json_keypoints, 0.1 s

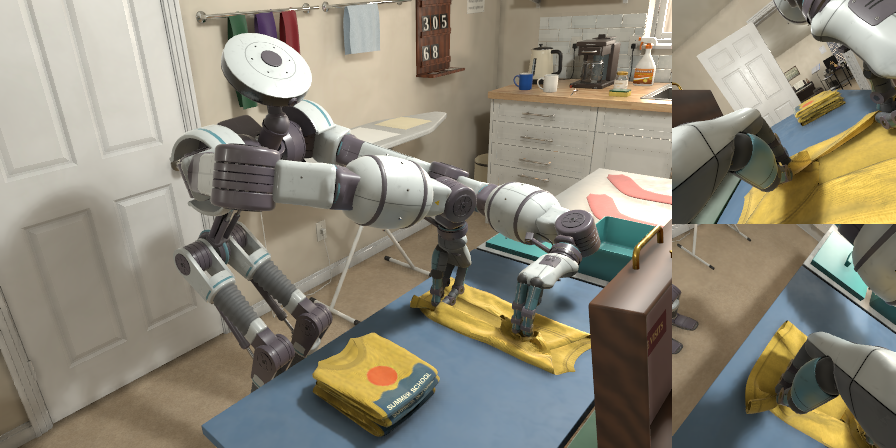R 710 -100 836, -10 -48 -87, 16 85 -49, 0, tips 20 49 153, 28 61 154, 4 61 155. L 909 -121 841, -9 -48 -87, 8 87 -49, 0, tips 21 -47 154, 28 -65 155, 6 -61 154. Base. Camera 1148 -1053 1485, -55 73 -39, 81 58 -7
{"right": {"points": [722.0, -41.4, 940.6, 708.5, -108.2, 841.3, 711.7, -91.1, 831.4], "thumb": [19.7, 49.5, 153.4], "index": [28.1, 60.6, 154.1], "middle": [3.9, 61.2, 155.0]}, "left": {"points": [919.4, -62.7, 945.3, 909.8, -112.0, 835.9, 908.2, -129.4, 845.7], "thumb": [20.9, -47.3, 153.5], "index": [28.1, -65.3, 155.0], "middle": [6.2, -61.0, 154.1]}, "base": [0.0, 0.0, 0.000]}

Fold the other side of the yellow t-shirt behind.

{"right": {"points": [721.7, -40.2, 940.5, 708.0, -107.0, 841.3, 711.8, -90.0, 831.4], "thumb": [25.2, 80.1, 139.9], "index": [28.8, 41.6, 145.2], "middle": [6.6, 50.5, 148.5]}, "left": {"points": [919.2, -62.8, 945.6, 909.7, -112.2, 836.1, 908.1, -129.5, 846.0], "thumb": [24.5, -77.9, 140.6], "index": [29.1, -44.8, 146.1], "middle": [7.0, -52.5, 149.7]}}
